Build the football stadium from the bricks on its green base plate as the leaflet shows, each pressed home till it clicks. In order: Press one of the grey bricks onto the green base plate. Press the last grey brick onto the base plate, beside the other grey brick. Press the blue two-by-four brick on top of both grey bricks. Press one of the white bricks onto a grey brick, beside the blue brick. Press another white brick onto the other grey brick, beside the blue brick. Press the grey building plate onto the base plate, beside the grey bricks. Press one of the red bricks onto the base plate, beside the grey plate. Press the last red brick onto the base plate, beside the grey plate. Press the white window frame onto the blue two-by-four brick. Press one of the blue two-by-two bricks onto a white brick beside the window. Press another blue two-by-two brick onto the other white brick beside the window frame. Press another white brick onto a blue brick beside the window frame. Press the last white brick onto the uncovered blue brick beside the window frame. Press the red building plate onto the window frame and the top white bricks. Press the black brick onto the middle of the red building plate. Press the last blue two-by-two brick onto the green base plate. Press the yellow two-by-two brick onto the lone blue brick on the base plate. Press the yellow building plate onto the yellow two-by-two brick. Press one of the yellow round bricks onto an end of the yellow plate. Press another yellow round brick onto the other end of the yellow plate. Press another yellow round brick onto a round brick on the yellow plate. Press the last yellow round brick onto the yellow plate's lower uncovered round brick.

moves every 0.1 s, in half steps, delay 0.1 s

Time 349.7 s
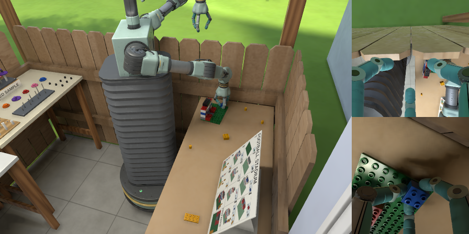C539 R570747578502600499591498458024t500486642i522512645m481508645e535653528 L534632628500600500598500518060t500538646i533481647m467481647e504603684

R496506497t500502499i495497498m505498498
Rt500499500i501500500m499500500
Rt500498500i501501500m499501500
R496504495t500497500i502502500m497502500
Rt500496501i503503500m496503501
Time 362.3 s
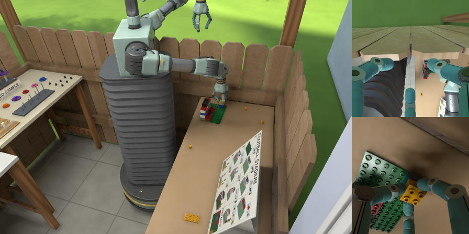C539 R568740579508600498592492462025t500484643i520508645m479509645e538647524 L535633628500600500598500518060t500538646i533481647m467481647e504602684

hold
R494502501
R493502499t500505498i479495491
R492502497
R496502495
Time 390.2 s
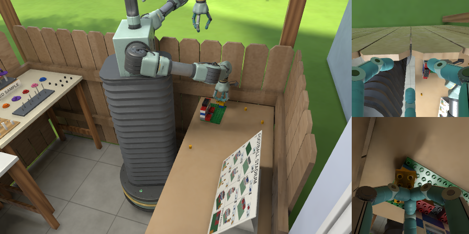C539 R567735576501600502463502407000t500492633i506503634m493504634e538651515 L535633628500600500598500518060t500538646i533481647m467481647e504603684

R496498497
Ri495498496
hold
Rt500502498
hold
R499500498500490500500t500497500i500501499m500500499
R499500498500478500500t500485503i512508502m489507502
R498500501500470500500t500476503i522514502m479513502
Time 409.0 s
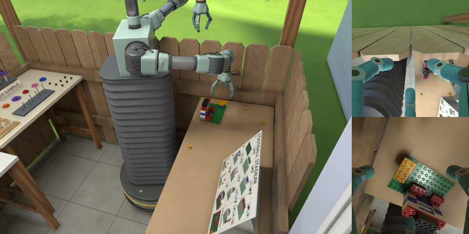C539 R569717573500600500465500406119t500432647i559534647m442534647e541637513 L535633628500600500598500518060t500538646i533481647m467481647e504602684

R504514425498510501500t500505500i489494500m510494500
R502514426498510501500t500506500i490494500m510494500
R502514426497508499500t500507500i490494500m510494500
R501514428497508499500t500508500i489494500m510494500
R503514428498510501500t500509500i489494500m510494500
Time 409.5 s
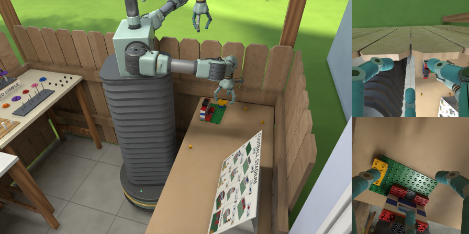C539 R571720558500600498458498409090t500442647i543525647m456525647e542637500 L535633628500600500598500518060t500538646i533481647m467481647e504603684

R502514426498510501500t500509500i489494500m510494500
R502514426496510502500t500509500i489494500m511494500
R502516426496508500500t500511500i489494500m511494500
R503514428498508501500t500512500i495497500m506497500
R502514426498510501500t500512500i495497500m505497500
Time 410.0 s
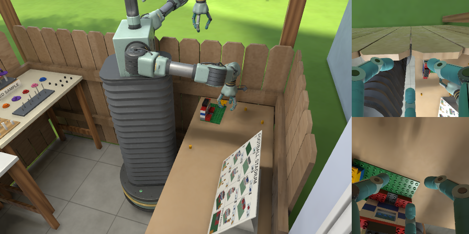C539 R572723542499600496452496412056t500457647i527516647m472516647e540638488 L535633628500600500598500518060t500538646i533481647m467481647e504603684

R502514426498510501500t500512500m503498500
R502514426497510499500t500504499i493496498m507496498
R502514426497508499500t500514495i481489491m520488491
R502514426497510499500t500504499i496498499m504498499
R502516426498510501500t500512496i490494495m511494495
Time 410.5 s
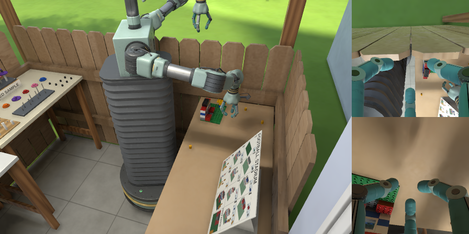C539 R573725526499600495446495416024t500474644i514508643m485509643e537638477 L535633628500600500598500518060t500538646i533481647m467481647e504603684

R503516428498510501500t500497503i511506505m489506505
R503514428498508501500m491505503
R503514428497508499500t500494503
R503514428497510499500
R503514428497510499500
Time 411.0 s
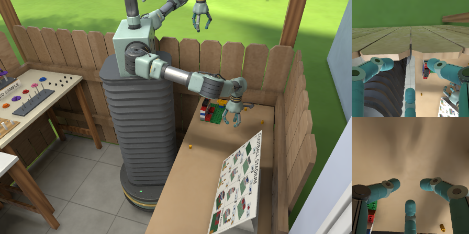C539 R574728511498600493440493420038t500473647i523513647m477513646e533639468 L535633628500600500598500518060t500538646i533481647m467481647e504603684

R502514426496510500500
R502514426496508500500
R503514428497510499500
R503514428497510499500
R503514428497510499500
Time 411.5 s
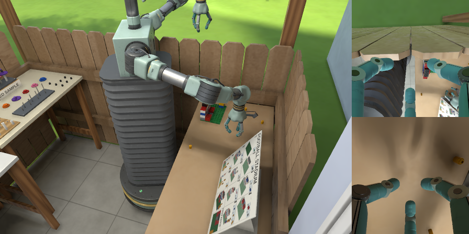C539 R575731495497600491434492425039t500472647i524514647m476514646e529640460 L535633628500600500598500518060t500538646i533481647m467481647e504603684

R502514426497508499500
R503514428497508499500
R503514428497510499500
R502514430497510499500
R501514428497510499500
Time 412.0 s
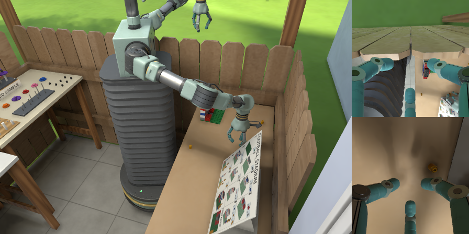C539 R576734479497599489429491430039t500472647i524514647m476514646e525641454 L535633628500600500598500518060t500538646i533481647m467481647e504603684

R502514430497508499500
R502512444
R501508460
R499504480
hold
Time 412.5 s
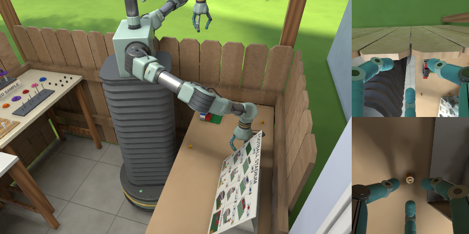C539 R577736466497599488426490433039t500472647i524514647m476514646e522643450 L535633627500600500598500518060t500538646i533481647m467481647e504603684

hold
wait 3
R497500504
hold
hold
hold
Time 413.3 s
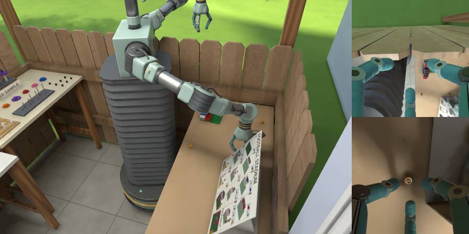C539 R577736466497599488426490433039t500472647i524514647m476514646e522643450 L535633627500600500598500518060t500538646i533481647m467481647e504603684

R497524499t500505500i496498500m503498501
R497544499i495497500
R496556497t500505500m504498500
R497544499500500500500t500504499i495497498m505497498
R497530499t500501500i499500500m502499500
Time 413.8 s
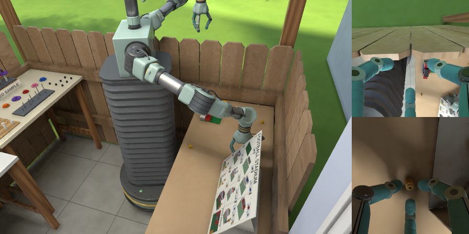C539 R577743466497599488426490433030t500477647i519511647m480512647e523646452 L535633627500600500598500518060t500538646i533481647m467481647e504603684

R498518501
hold
hold
hold
R498500501t500504500i496497500m504497500
Rt500505500i495497500m505497500
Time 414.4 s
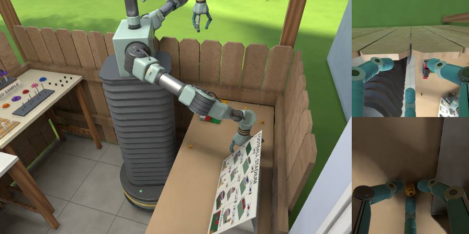C539 R577746466497599488426490433028t500478647i519511647m481511647e523649454 L535633627500600500598500518060t500538646i533481647m467481647e504603684

R498498501t500505500m505497500
Rt500505500i495497500m506497500
Rt500505500i495497500m505497500
Rt500505500i495497500m505497500
Rt500502499i496498498m504498498
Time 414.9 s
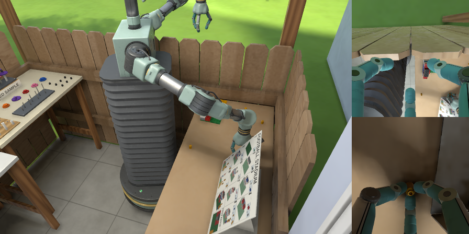C539 R577746466497599488426490433013t500485647i513507648m487507648e523649454 L535633628500600500598500518060t500538646i533481647m467481647e504603684

Rt500507496i490494494m510494494
Rt500511493i484491489m516491489
Rt500513493i483490489m517490489
Ri484491490
Rm516491490
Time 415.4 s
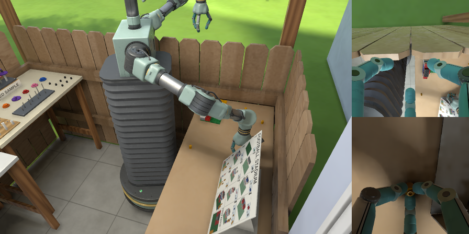C539 R577746466497599488426490433010t500486646i511506646m489506647e523649454 L535633627500600500598500518060t500538646i533481647m467481647e504603684

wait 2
R498486501
R497470504
R496452515
R493448537500502500500
R488452577500508500500
R482464615500516500500
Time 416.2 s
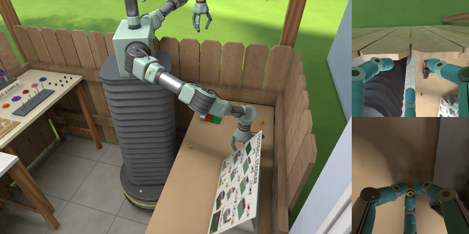C539 R577739468497599488426490433010t500486646i511506646m489506647e523644452 L535633627500600500598500518060t500538646i533481647m467481647e504603684

R478476644500522500500
R478484653500524500500
R479488654501524502500
R478490653501524502500
R478490653503524501500
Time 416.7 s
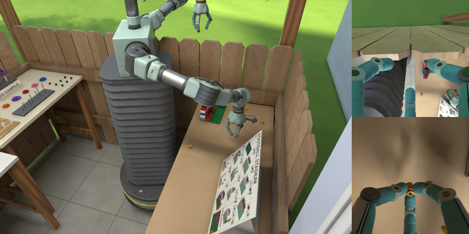C539 R573733497495599489417490445010t500486646i511506646m489506647e530642461 L535633628500600500598500518060t500538646i533481647m467481647e504603684

R477490651500524500500
R477490651500524500500
R480488652500524500500
R479490650502524499500
R479488650502524499500
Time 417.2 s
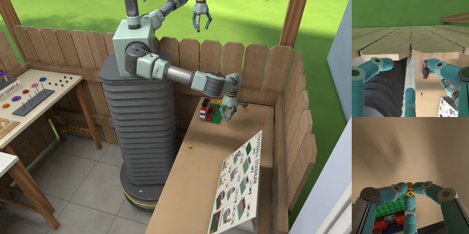C539 R569731530493599490409489461010t500486646i511506646m489506647e537645482 L535633628500600500598500518060t500538646i533481647m467481647e504603684

R477490651500524500500
R477490651500524500500
R477494651500524500500
R478498644500522500500
R484510610500516500500
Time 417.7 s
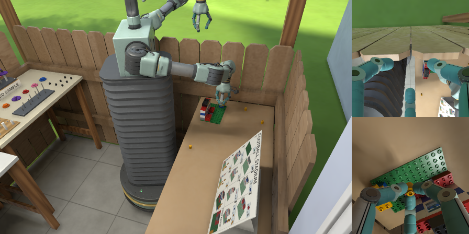C539 R564728563491599492403489478010t500486646i511506646m489506647e540647509 L535633628500600500598500518060t500538646i533481647m467481647e504603684

R489518570
R494518529501504497500
hold
hold
hold
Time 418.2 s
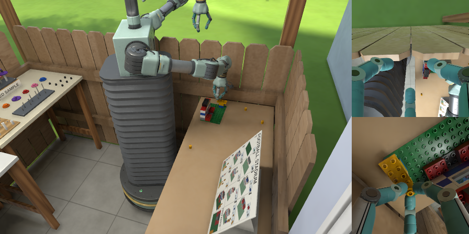C539 R562731579491599492402490486010t500486646i511506646m489506647e537650524 L535633628500600500598500518060t500538646i533481647m467481647e504602683

hold
hold
hold
hold
R497500495
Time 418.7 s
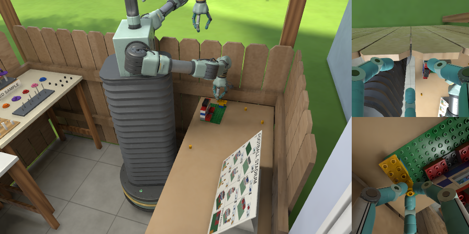C539 R562731580491599492402490486010t500486646i511506646m489506647e537650524 L535633628500600500598500518060t500538646i533481647m467481647e504603684

hold
hold
hold
R496506497
R496512497501502502500
R496514497
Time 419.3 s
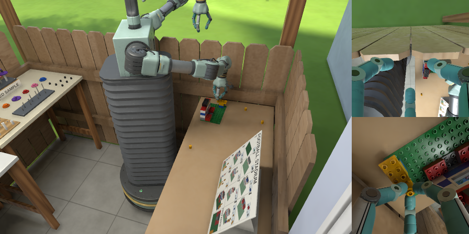C539 R562731579491599492402490486010t500486646i511506646m489506647e537650524 L535633628500600500598500518060t500538646i533481647m467481647e504602684

R497510499
R499506498
R501504497
R501504497
R502504499
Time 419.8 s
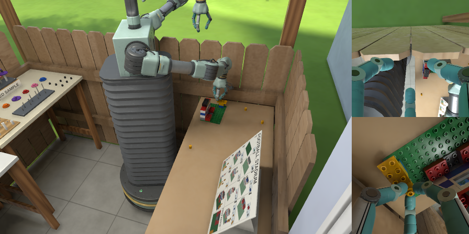C539 R562732579490599493402489486010t500487646i511506646m489506647e536651524 L535633628500600500598500518060t500538646i533481647m467481647e504602684

R501504502i485490490
R496504502
R494504501
R492502497
hold
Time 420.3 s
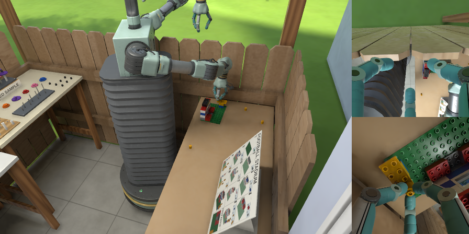C539 R563733580490599492402489486010t500486646i511506646m489506647e536651525 L535633628499600500598501518060t500538646i533481647m467481647e504603684

R495502494
hold
R498504496
hold
R499506498
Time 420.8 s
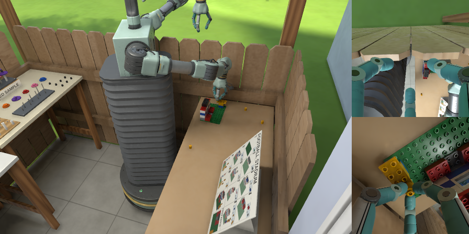C539 R562733579490599493402489486010t500486646i511506646m489506647e536651525 L535633628500600500598500518060t500538646i533481647m467481647e504602684

hold
hold
hold
R499500498499500498500
R498498496
hold
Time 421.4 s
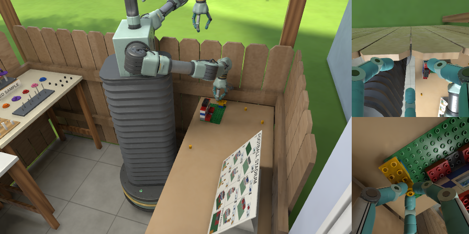C539 R562733579490599492402489486010t500486646i511506646m489506646e536652525 L535633628500600500598500518060t500538646i533481647m467481647e504603684

R496500497
R496500500
R494500501
R492500502
R493500499
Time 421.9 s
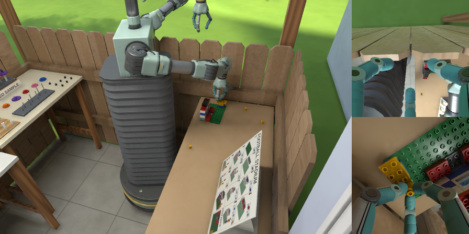C539 R562733579491599492401490486010t500486646i511506646m489506646e536651525 L535633628500600500598500518060t500538646i533481647m467481647e504602684

R494502496
R497502493
R498502492
R501500493
R503502496
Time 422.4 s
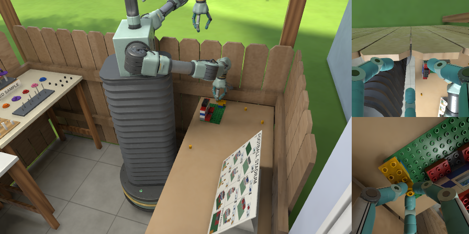C539 R562733579491599492401490486010t500486646i511506646m489506646e536651524 L535633628500600500598500518060t500538646i533481647m467481647e504602684

R502502499
R498502501
R496502500
R496504500
hold
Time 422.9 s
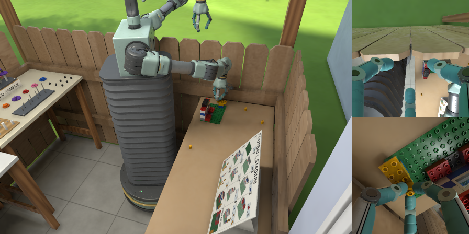C539 R562733579491599492401490487010t500486646i512506646m489506646e536651525 L535633628500600500598500518060t500538646i533481647m467481647e504602684

hold
R495504498
hold
Ri485492491
hold
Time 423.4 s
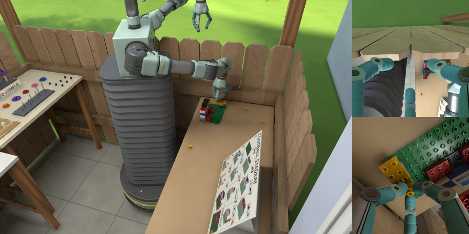C539 R562733579491599492401490486010t500486646i512506646m489506646e536651525 L535633628500600500598500518060t500538646i533481647m467481647e504603684

R496504497
R496508497
R496510497
R496510497
R496510497
hold
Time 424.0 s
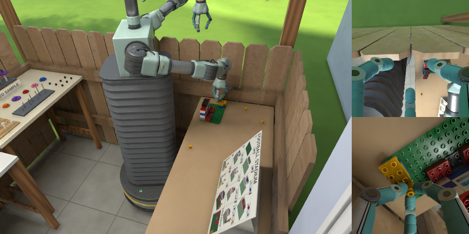C539 R562733579491599492401490486010t500487646i512506646m489506646e536652525 L535633628500600500598500518060t500538646i533481647m467481647e504603684

hold
hold
R496510497
hold
hold
hold
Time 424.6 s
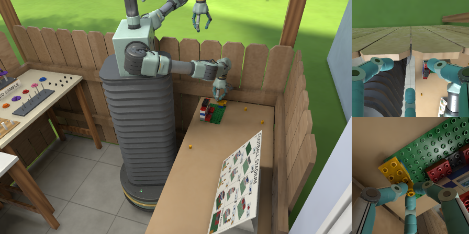C539 R562734579491599492401490486010t500487646i512507646m490506646e536652525 L535633628500600500598500518060t500538646i533481647m467481647e504603684

R496512497
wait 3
R497510499
hold
Ri484491491m514489491
hold
hold
R497502499t500506498i491495496m507494496
R496502497t500501500i499500500m501500500
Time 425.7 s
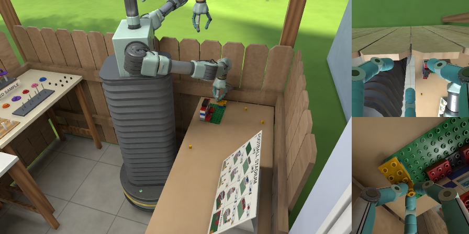C539 R562734579491599492401490487010t500487645i512507646m490506646e536652525 L535633628500600500598500518060t500538646i533481647m467481647e504603684

Rt500499500i501501500m499501500
Rt500498500i502501500m498501500
R496502497t500496499i503502499m497501499
R496498497t500491500i507504500m492504500
R496494497t500487500i510506500m489506500
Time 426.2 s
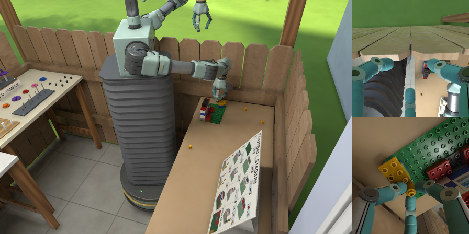C539 R562734579491599492401490486016t500484646i515508647m487508646e536652525 L535633628499600500598501518060t500538646i533481647m467481647e504603684

R496492497t500491501
R496480497t500495501m494503500
R497464495
R496452482
R492452460
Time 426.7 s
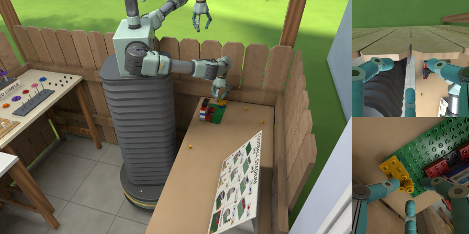C539 R562731579491599492401490486039t500472647i524514647m476514646e537650524 L535633628500600500598500518060t500538646i533481647m467481647e504602684

R485468418502500499500
R481484381503498496500
R475502355
R474510348503496496500
R474516348
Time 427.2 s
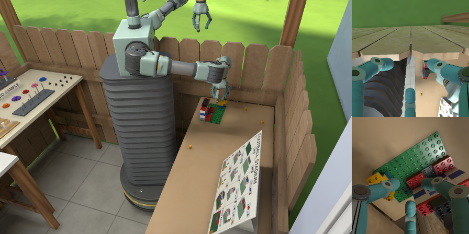C539 R559724562493600493401492486040t500472647i524514647m476514646e540644502 L535633628500600500598500518060t500538646i533481647m467481647e504602684

R473518351504496498500
R469518353504498498500
R465518353504496498500
R453518356503498496500
R441520362503496496500
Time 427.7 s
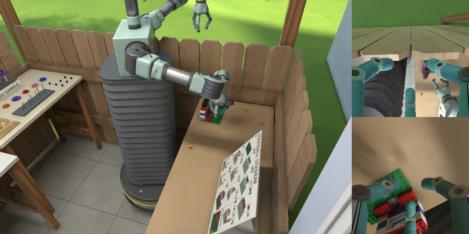C539 R554727530495600496402494483040t500472647i525514647m476514646e534644470 L535633628500600500598500518060t500538646i533481647m467481647e504603684

R420522374503498496500
R405524386503496496500
R387526399503498496500
R380526411503496496500
R373526419503496496500
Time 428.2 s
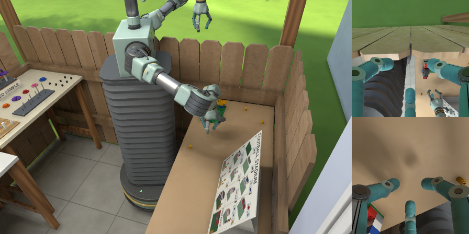C539 R537732503498600498402498481040t500472647i525514647m476514646e517644444 L535633627500600500598500518060t500538646i533481647m467481647e504603684

R376524426
R398520440502498499500
R427514459502500499500
R463508478
hold
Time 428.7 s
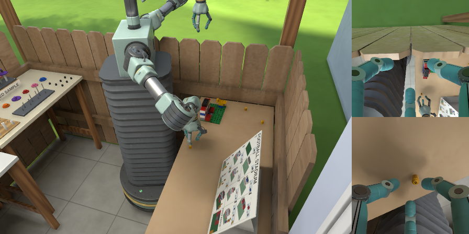C539 R514736488500600500402500479040t500472647i525514647m476514646e497645428 L535632627500600500598500518060t500538646i533481647m467481647e504603684

hold
hold
hold
hold
hold
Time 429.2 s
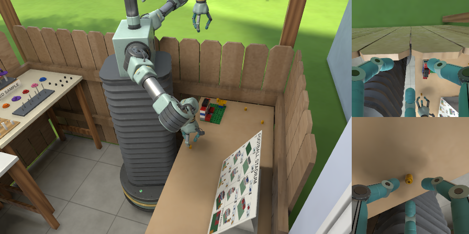C539 R512736486500600500402500479040t500472647i525514647m476514646e495645427 L535633627499600500598500518060t500538646i533481647m467481647e504603684

R498502501
R499504503
hold
hold
hold
hold
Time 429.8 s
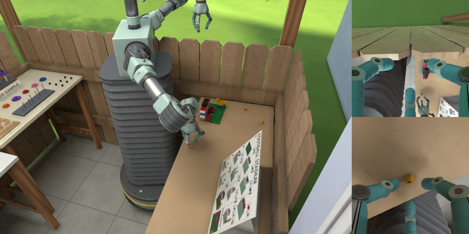C539 R512737487500600500402500479040t500472647i525514647m476514646e495645427 L535633627500600500598500518060t500538646i533481647m467481647e504603684

R498522501t500506500i495497500m504498500
R501542502500498500500
R501552502m504498500
R500544500t500503499i497498499m503498499
R498528501t500501500i499499500m502499500
R498518501
